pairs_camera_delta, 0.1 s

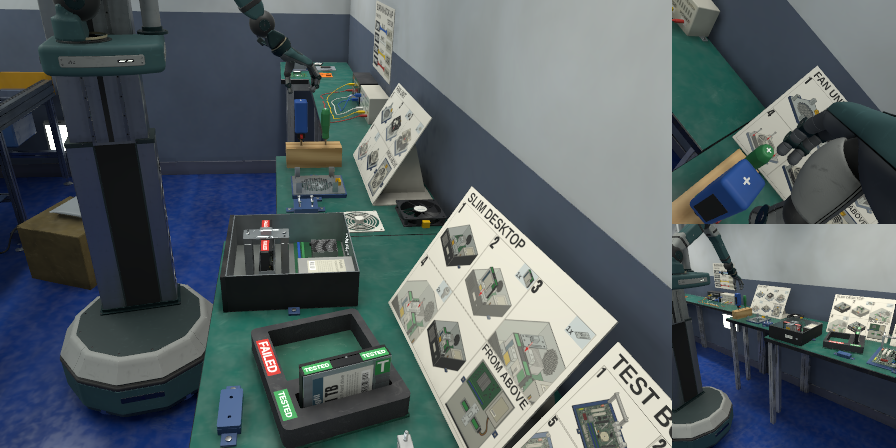R -112 -438 1664, 2 88 48, 95 -17 27, 57, tips 14 11 124, 21 83 125, 4 83 125. Base. Camera 661, 2 -88 -47

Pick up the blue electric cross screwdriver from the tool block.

position x=+0 y=+0 z=+0 grip=+1 thumb thumb_x=+0 thumb_y=+0 thumb_z=+0 index index_x=+0 index_y=+0 index_z=+0 middle middle_x=+0 middle_y=+0 middle_z=+0 | base forward=+0 left=+0 turn_left=+0.0
